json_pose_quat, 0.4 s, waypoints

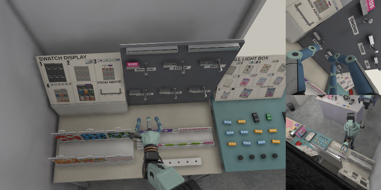R 575 154 357, 97 0 -23, 11 -86 49, 50, tips 0 -49 147, -6 -3 134, -38 22 147. Base. Camera 207 200 1425, 41 -2 -91, -5 -100 0
{"arm": {"position": [0.575, 0.154, 0.357], "rotation": [0.162, 0.756, 0.204, 0.601], "gripper": 0.050, "thumb": [0.000, -0.049, 0.147], "index": [-0.006, -0.003, 0.134], "middle": [-0.038, 0.022, 0.147]}, "base": [0.000, 0.000, 0.000]}

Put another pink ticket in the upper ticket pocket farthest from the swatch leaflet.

{"arm": {"position": [0.530, 0.118, 0.203], "rotation": [0.164, 0.747, 0.201, 0.612], "thumb": [0.000, -0.050, 0.147], "index": [-0.005, -0.003, 0.134], "middle": [-0.037, 0.022, 0.147]}}
